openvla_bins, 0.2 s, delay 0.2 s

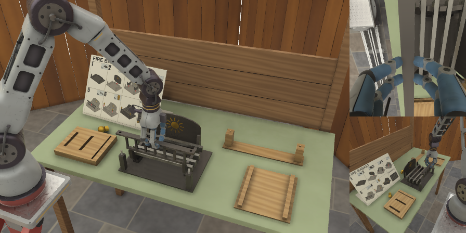R -75 91 1318, 3 80 60, 40 -56 73, 15, tips 19 -15 145, 18 16 146, -18 16 146, -18 -15 146. Base. Camera 1057, -4 -80 -59

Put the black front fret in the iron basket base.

127 144 142 128 128 128 0 128 128 128 128 128 128 128 128 128 128 128 128 128 128 128
